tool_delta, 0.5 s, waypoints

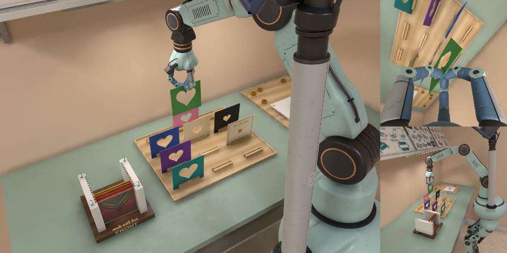R -40 611 983, 0 100 2, -50 -2 87, 0, tips 0 -9 132, 6 4 132, -6 5 132. Base. Camera 876, -2 62 78, 100 4 0

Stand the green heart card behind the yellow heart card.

R680417496498501501500t500507495i491494492m509494493 B500500500
